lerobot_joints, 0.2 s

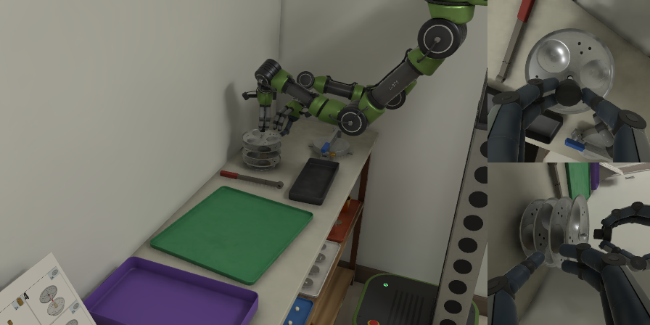R joints -6 21 78 26 -87 -66, 645 9 125, 27 89 -37, 10 36 93, 20, tips 0 -40 146, 12 -3 139, -12 -3 139. L joints -6 31 82 32 -88 127, 672 100 170, 2 1 -100, 43 -90 0, 25, tips 0 22 145, 12 -21 146, -12 -19 146. Torso joints 708. Base. Camera -5 1887 964, 35 -82 -45, -92 -40 2
{"right_j1.pos": -6.4, "right_j2.pos": 20.6, "right_j3.pos": 77.9, "right_j4.pos": 25.6, "right_j5.pos": -86.6, "right_j6.pos": -66.2, "right_grip.pos": 16, "right_thumb_x.pos": 0.0, "right_thumb_y.pos": -40.2, "right_thumb_z.pos": 146.1, "right_index_x.pos": 11.5, "right_index_y.pos": -2.9, "right_index_z.pos": 139.4, "right_middle_x.pos": -11.5, "right_middle_y.pos": -2.8, "right_middle_z.pos": 139.4, "left_j1.pos": -6.2, "left_j2.pos": 30.8, "left_j3.pos": 82.0, "left_j4.pos": 32.3, "left_j5.pos": -88.2, "left_j6.pos": 127.4, "left_grip.pos": 20, "left_thumb_x.pos": 0.0, "left_thumb_y.pos": 22.2, "left_thumb_z.pos": 145.3, "left_index_x.pos": 11.5, "left_index_y.pos": -20.5, "left_index_z.pos": 146.2, "left_middle_x.pos": -11.5, "left_middle_y.pos": -19.0, "left_middle_z.pos": 145.8, "t1.pos": 707.9, "forward.pos": 0.0, "left.pos": 0.0, "turn_left.pos": 0.0}

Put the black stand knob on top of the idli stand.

{"right_j1.pos": -4.3, "right_j2.pos": 14.4, "right_j3.pos": 81.4, "right_j4.pos": 31.3, "right_j5.pos": -80.0, "right_j6.pos": -64.5, "right_grip.pos": 16, "right_thumb_x.pos": 0.0, "right_thumb_y.pos": -41.1, "right_thumb_z.pos": 145.8, "right_index_x.pos": 11.5, "right_index_y.pos": -3.1, "right_index_z.pos": 139.3, "right_middle_x.pos": -11.5, "right_middle_y.pos": -2.7, "right_middle_z.pos": 139.4, "left_j1.pos": -5.9, "left_j2.pos": 32.0, "left_j3.pos": 79.4, "left_j4.pos": 33.2, "left_j5.pos": -87.7, "left_j6.pos": 127.7, "left_grip.pos": 8, "left_thumb_x.pos": 0.0, "left_thumb_y.pos": 10.0, "left_thumb_z.pos": 141.4, "left_index_x.pos": 11.5, "left_index_y.pos": -10.9, "left_index_z.pos": 143.2, "left_middle_x.pos": -11.5, "left_middle_y.pos": -9.8, "left_middle_z.pos": 143.0, "t1.pos": 708.1, "forward.pos": 0.0, "left.pos": 0.0, "turn_left.pos": 0.0}
